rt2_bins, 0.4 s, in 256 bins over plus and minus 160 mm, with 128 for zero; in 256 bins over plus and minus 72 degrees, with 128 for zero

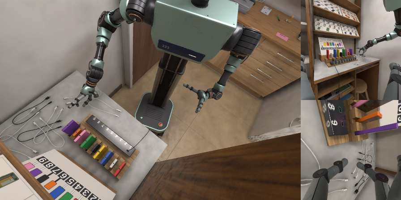R 437 -465 960, 72 -18 -67, 62 -28 74, 61, tips 0 -16 145, 12 103 128, -12 21 147. L 164 169 1045, 56 -80 20, -81 -58 -5, 126, tips 0 96 132, 12 -103 128, -12 -103 128. Base. Camera 673 -34 1848, -44 -3 -90, -32 94 12

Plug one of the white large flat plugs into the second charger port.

0 119 90 117 156 125 82 132 128 128 128 128 128 128 128 128 128 128 128 128 128 128 128 0 128 128 128 128 128 128 128 128 128 128 128 128
